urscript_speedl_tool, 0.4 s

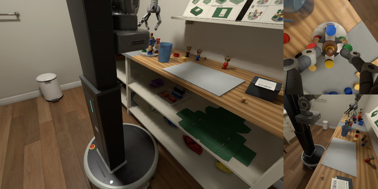R 97 133 1297, -4 99 -15, -99 -1 16, 43, tips 0 -34 176, 30 123 158, 0 32 178, -30 122 159. Base. Camera 1226, 2 55 84, 100 -3 0

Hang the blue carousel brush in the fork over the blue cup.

speedl(in_tool([-0.029, 0.002, -0.045, 0.02, 0.05, 0.00]), a=5)
rq_move(183)
set_thumb([0.000, 0.000, 0.000])
set_index([0.000, 0.003, 0.000])
set_middle([0.000, 0.000, 0.000])
set_ring([0.000, 0.000, 0.000])
set_base([0.000, 0.000, 0.000])
